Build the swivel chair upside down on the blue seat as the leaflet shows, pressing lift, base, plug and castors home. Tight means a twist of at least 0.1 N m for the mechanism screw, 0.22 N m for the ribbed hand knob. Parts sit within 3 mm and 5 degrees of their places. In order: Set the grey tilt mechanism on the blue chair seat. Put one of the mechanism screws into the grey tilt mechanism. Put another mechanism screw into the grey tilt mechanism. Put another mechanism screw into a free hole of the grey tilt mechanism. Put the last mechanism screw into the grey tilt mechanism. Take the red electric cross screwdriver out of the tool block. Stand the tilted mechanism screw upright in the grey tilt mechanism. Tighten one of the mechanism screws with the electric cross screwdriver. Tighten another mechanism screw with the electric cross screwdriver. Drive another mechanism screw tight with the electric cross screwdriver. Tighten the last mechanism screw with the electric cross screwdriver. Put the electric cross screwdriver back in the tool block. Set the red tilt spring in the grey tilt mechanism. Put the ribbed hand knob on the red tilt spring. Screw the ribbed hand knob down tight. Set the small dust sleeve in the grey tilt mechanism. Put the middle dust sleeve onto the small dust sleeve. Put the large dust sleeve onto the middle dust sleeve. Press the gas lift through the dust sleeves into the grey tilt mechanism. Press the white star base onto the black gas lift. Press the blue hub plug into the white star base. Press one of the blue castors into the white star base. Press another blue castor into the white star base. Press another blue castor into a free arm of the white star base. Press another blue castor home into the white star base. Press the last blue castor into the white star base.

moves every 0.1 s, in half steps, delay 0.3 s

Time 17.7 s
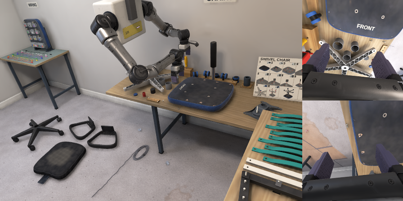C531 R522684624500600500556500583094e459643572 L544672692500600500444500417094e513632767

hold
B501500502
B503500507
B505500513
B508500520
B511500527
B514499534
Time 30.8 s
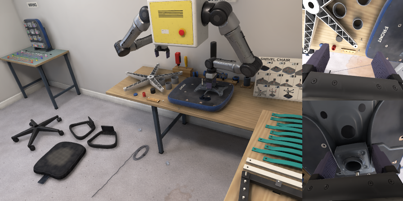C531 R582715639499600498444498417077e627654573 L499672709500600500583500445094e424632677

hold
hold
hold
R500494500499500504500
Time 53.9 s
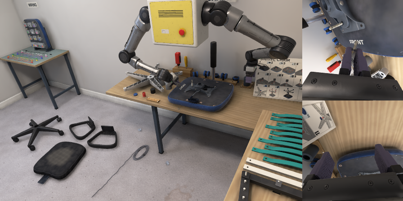C531 R650702621500600499446499416090e658619549 L524707650559565547426567500009e433643669

L519506497538548502500
L517510496538546502500
L519512497539544500500
L520514497541544499500
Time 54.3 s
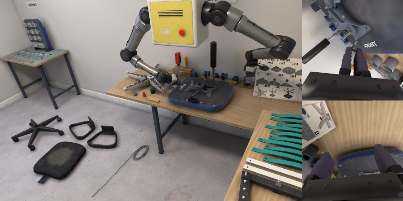C531 R650702621500600499446499416090e659619549 L528708650576554537435556550009e436643675

L520518497541544499500
L519522497541542499500e530506523
L520526497544540498500
L520528497545538496500
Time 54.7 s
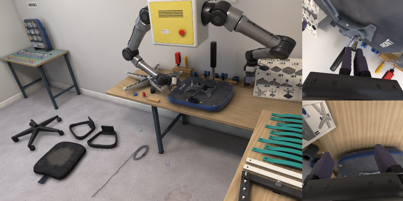C531 R650702621500600499446499416090e659619549 L532710649585545527454538580009e440643679

L517524496536530497500
L512518496525522497500
L504510500513512499500
hold
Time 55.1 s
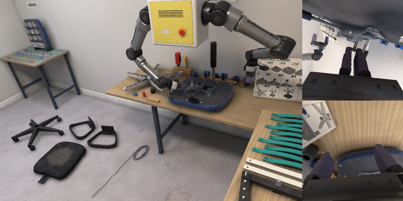C531 R650702621500600499446499416090e659619549 L536716648592537514482509598009e447646682

L500500500
hold
hold
hold
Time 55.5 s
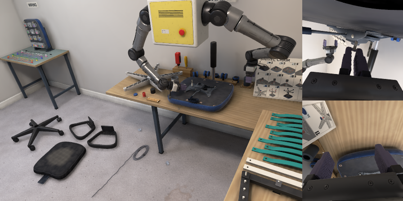C531 R650702621500600499446499416090e659619549 L537718648593535510489500599009e449646683

L503502514
L506506528
L509510538502500501500
L507514535
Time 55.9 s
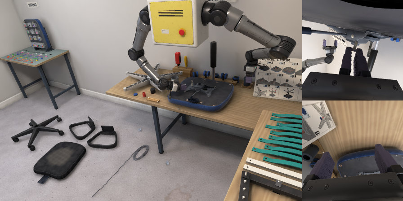C531 R650702621500600499446499416090e659619549 L537718649593535510489501599009e449646683

L505514519
L502512505
hold
L498502499
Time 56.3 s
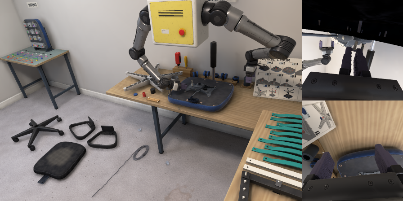C531 R650702621500600499446499416090e659619549 L539721656593535510489500599009e451646685

hold
hold
L500502500
L500504500
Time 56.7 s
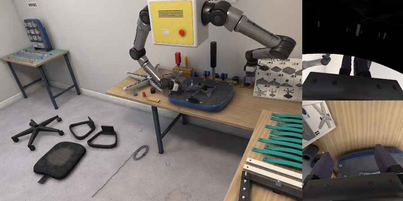C531 R650702621500600499446499416090e659619549 L539722656593535510489500599009e451646685

L500506500
L500508500
L500510500
L500510500
L500510500
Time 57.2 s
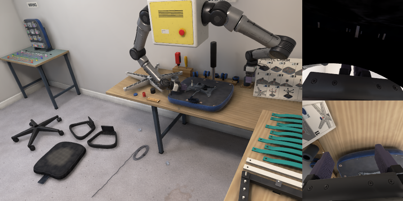C531 R650702621500600499446499416090e659619549 L539723656593535510489500599009e452646685

L500500500
hold
hold
hold
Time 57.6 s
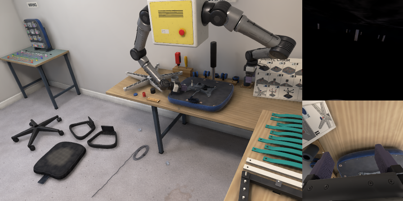C531 R650702621500600499446499416090e658619549 L539724656593534510489500599009e453647684

hold
hold
L500496500
L498492499
L496494500
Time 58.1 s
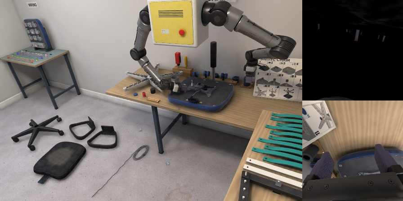C531 R650702621500600499446499416090e659619549 L539724656593535510489500599009e452647684

L496500500498502499500
hold
L500502500500500500500
L500502500
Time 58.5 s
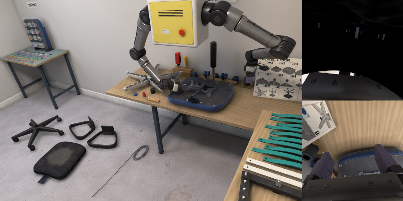C531 R650702621500600499446499416090e659619549 L538723655593535509490500599009e452646685

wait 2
L500502500
L500504500
L500506500
L500500500
hold
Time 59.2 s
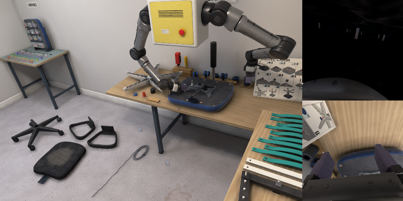C531 R650702621500600499446499416090e659619549 L538723656593535509490500599009e452646685

hold
hold
hold
hold
hold
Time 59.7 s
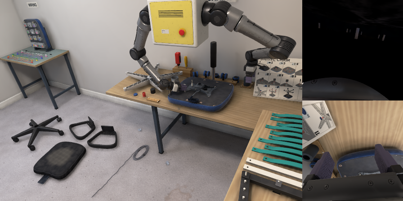C531 R650702621500600499446499416090e659619549 L538723656593535509490500599009e452646685

L501498503
hold
L501500503
L502504501
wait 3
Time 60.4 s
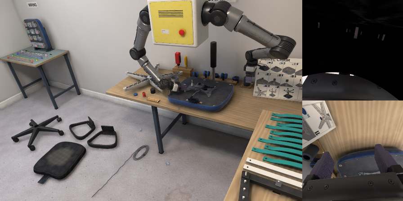C531 R650702621500600499446499416090e659619549 L539723656593535510490500599009e452646685

hold
L500504500
L500506500
L500508500
L500500500
hold
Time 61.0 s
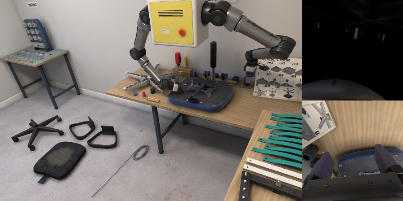C531 R650702621500600499446499416090e658619549 L539723656593535510490500599009e452646685

hold
hold
hold
hold
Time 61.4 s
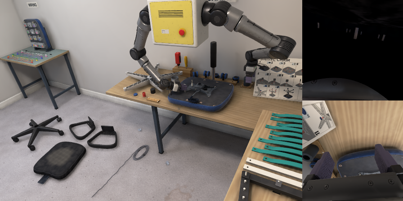C531 R650702621500600499446499416090e659619549 L539723656593535510490500599009e452646685

L498498499502500501500
L499496497
L500498496
L500502496500498500500
L501504496
L501504498
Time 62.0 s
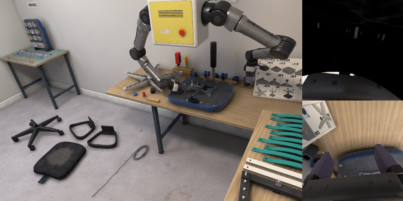C531 R650702621500600499446499416090e659619549 L539722656593535510490499599009e452646685

hold
hold
hold
hold
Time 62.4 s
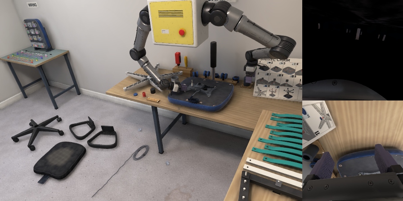C531 R650702621500600499446499416090e659619549 L539723655593535511489500599009e452647684

hold
L500504500
hold
L500500500
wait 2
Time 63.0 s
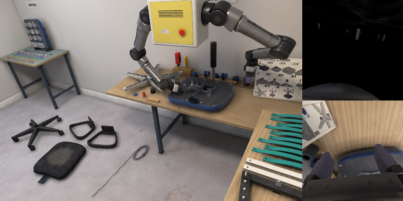C531 R650702621500600499446499416090e659619549 L539723655593535511489500599009e452647684

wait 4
L500498500500502500500
L502496501498502499500
L501498503
L501502503
hold
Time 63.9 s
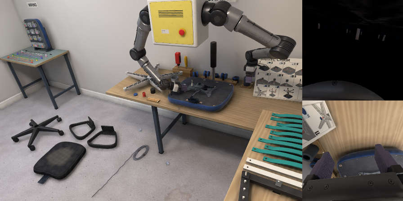C531 R650702621500600499446499416090e659619549 L539723655593535510490500599009e452647685

hold
hold
L500502500
hold
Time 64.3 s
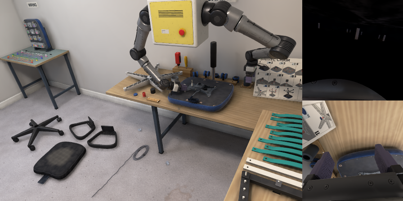C531 R650702621500600499446499416090e659619549 L539723656593535510490500599009e452647685

L500504500
L500506500
L500500500
hold
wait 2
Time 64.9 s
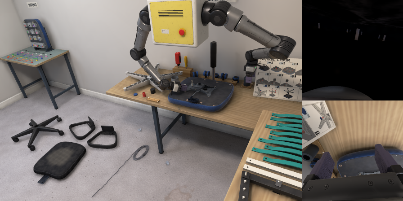C531 R650702621500600499446499416090e658619549 L539723656593535510490500599009e452647685

hold
hold
L500488500
L499476502499498502500
L494470509496492509500
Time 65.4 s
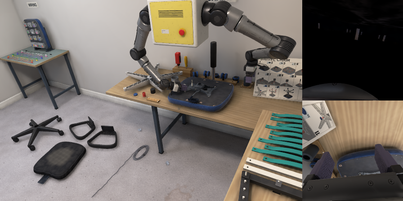C531 R650702621500600499446499416090e659619549 L539723656593535510490500599009e452647685

L489468517491484518500
L484478524484478530500
L482492529478474539500e481478516
L480504529474474543500e500480532
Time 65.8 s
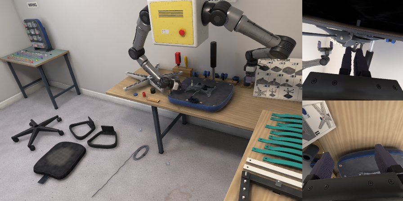C531 R650702621500600499446499416090e659619549 L539718657591540513485502599009e446643685

L480510524473476547500e517480543
L480514518470480548500
L479516515471482551500
L481516514472484553500
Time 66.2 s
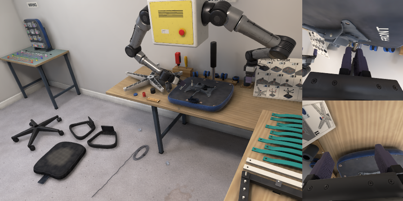C531 R650702621500600499446499416090e659619549 L534717663572567519465511593009e445639691

L483516510472484553500
L484516509475482552500
L484518507477480553500
L483526504481476548500
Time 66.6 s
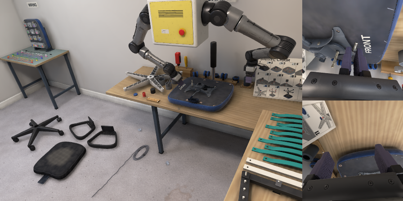C531 R650702621500600499446499416090e658619549 L530720667534594508446513584009e455635702

L483534504486474542500
L488536502492482525500
L496532500
L498524499
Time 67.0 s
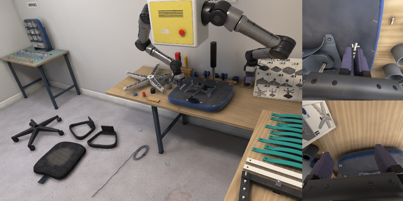C531 R650702621500600499446499416090e658619549 L526726668499600496430502572009e466637705

L498514499500500500512
hold
hold
hold
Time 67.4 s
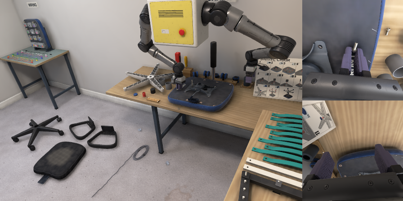C531 R650702621500600499446499416090e658619549 L525731668495600495428500570009e469639703

hold
hold
hold
hold
hold
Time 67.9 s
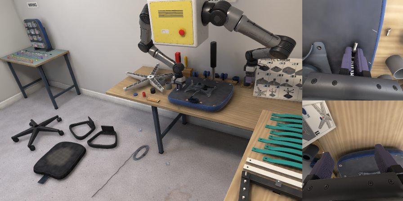C531 R650702621500600499446499416090e659619549 L525731668495600495428500570014e469639703

L500498500
L500494500
hold
hold
hold
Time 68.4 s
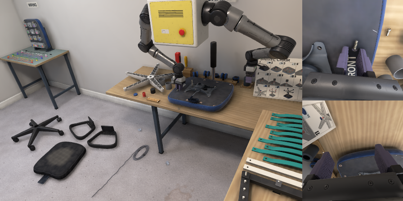C531 R650702621500600499446499416090e659619549 L525730668495600495428500570021e468639703

L500502500500504500494
L499504497500508500500
L497504497500510500500
L499504497500508500500
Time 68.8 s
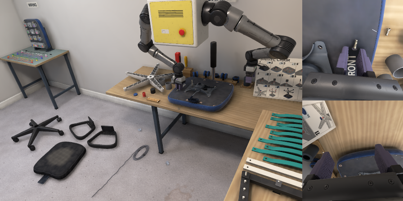C531 R650702621500600499446499416090e658619549 L525730668495600495429500570021e469639703

hold
L501502498500502500500
L501502498500502500494
L501502498500500500500
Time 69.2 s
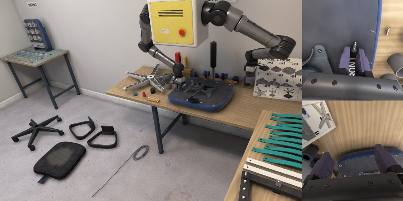C531 R650702621500600499446499416090e658619549 L525731667495600495433500574015e469639704

L500502500500500500497
hold
L500502500500500500497
L500502500500498500497
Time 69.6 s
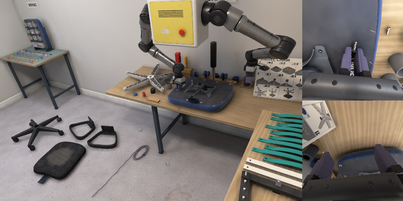C531 R650702621500600499446499416090e658619549 L525731667495600495434500575010e469639704

hold
L500502500500500500500
L500502500500500500497
L500500500
L500488500
L500472500503500499500
L504462501513498490500
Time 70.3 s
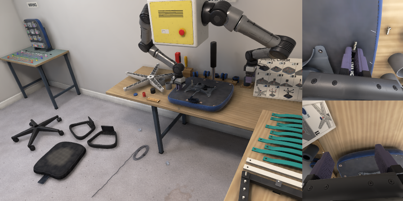C531 R650702621500600499446499416090e659619549 L525731667495600495433500574009e469639704

L510460497523498479500
L513470490533500472500
L516480487539502466500
L517486483539504462500
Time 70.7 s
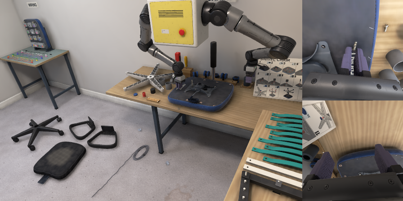C531 R650702621500600500446499416090e658619549 L526725667500600502433499574009e465637704

L516488481536510458500
L516490481534516458500
L516490481530520456500
L519490480526526457500
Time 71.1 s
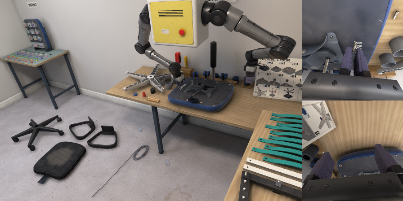C531 R650702621500600499446499416090e659619549 L530720664531590531435496576009e460642697

L519490480522530457500
L518492477519534458500
L517494474516536459500e503502499
L520498471513540462500
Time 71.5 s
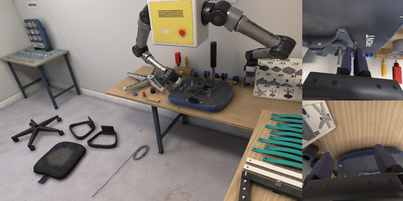C531 R650702621500600499446499416090e659619549 L534718659563567538449500586009e456644691

L523500468511542468500
L522506468508538475500
L518508471507528483500
L511506483503514493500
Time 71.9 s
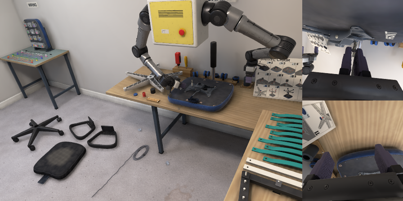C531 R650702621500600499446499416090e658619549 L538717653588543521476501597009e458645691

hold
hold
L500500500500500500500
L501500503
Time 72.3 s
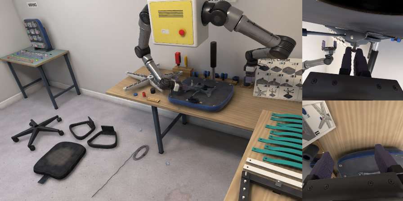C531 R650702621500600499446499416090e658619549 L540719648593535510489500599009e461646691

L499502514
L494504526
L491508533
L493512529
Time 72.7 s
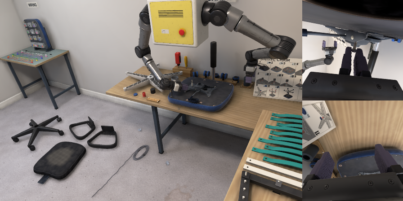C531 R650702621500600499446499416090e659619549 L540719650593535510489500599009e461646692

L495514517
L500512506
hold
hold
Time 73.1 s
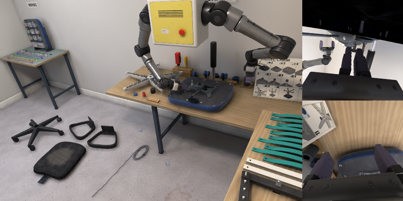C531 R650702621500600499446499416090e658619549 L539721655593535510489500599009e461644694

L500500500
hold
hold
L500502500
L500506500
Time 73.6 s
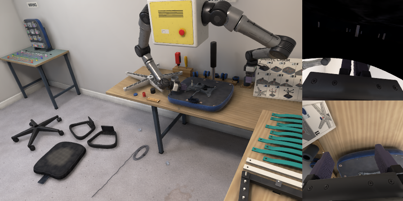C531 R650702621500600499446499416090e659619549 L539722656593535510489500599009e461645693

L501508498
L501510498
L498510499
L498510499e511504500
L500510500
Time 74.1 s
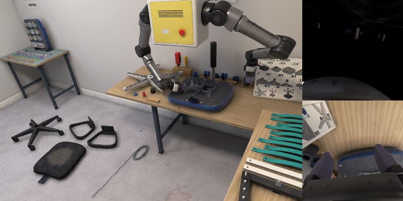C531 R650702621500600499446499416090e659619549 L539724655593535510489500599009e462645692

L502510501
L500508500
L500500500
hold
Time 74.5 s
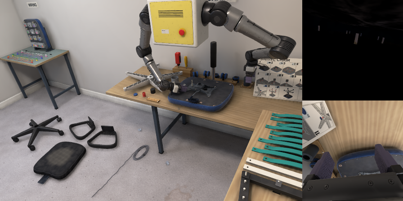C531 R650702621500600499446499416090e659619549 L539725655593535510489500599009e464646692

hold
hold
hold
hold
L500500500500500500510
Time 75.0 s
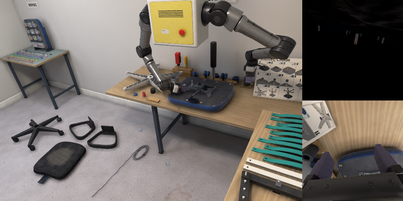C531 R650702621500600499446499416090e659619549 L539725655593535510489500599009e464646692

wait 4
L502500494
L500494496
L491478494
L481466499494494500511
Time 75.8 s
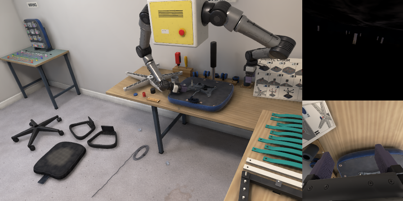C531 R650702621500600499446499416090e659619549 L539725656593535510489500599019e463646692

L471466512481476503500
L470472520469462507500
L474480522463456507500
L478486523463454507500e472490495
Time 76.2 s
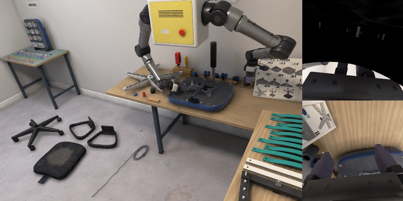C531 R650702621500600500446499416090e659619549 L535719656592537515481506598019e457643694

L477490525465452506500e476492495
L476494527467452506500
L474498526467452506500
L475498525467452506500
